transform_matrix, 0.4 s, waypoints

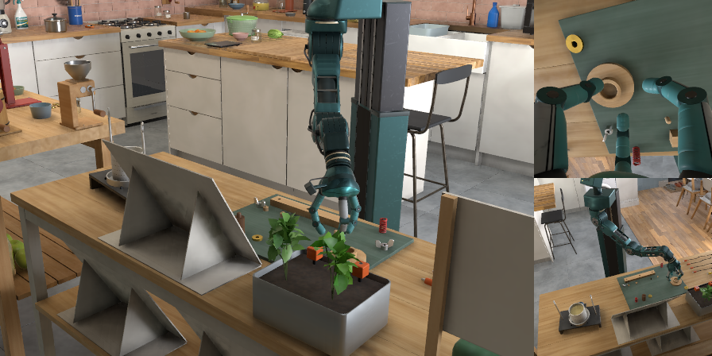R 260 609 82, 3 9 -99, -13 -99 -10, 58, tips 0 -37 153, 32 19 152, -32 19 152. Base. Camera 778 1880 713, -24 -91 -34, -97 26 0
matrix: 0.990 -0.134 0.034 0.260 -0.137 -0.986 0.095 0.609 0.021 -0.099 -0.995 0.082; gripper: 0.058; thumb: 0.000 -0.037 0.153; index: 0.032 0.019 0.152; middle: -0.032 0.019 0.152
base: 0.000 0.000 0.000

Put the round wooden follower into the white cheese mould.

matrix: 0.995 -0.098 0.001 0.238 -0.098 -0.995 -0.004 0.631 0.001 0.004 -1.000 0.081; thumb: 0.000 -0.036 0.152; index: 0.033 0.019 0.152; middle: -0.033 0.019 0.152
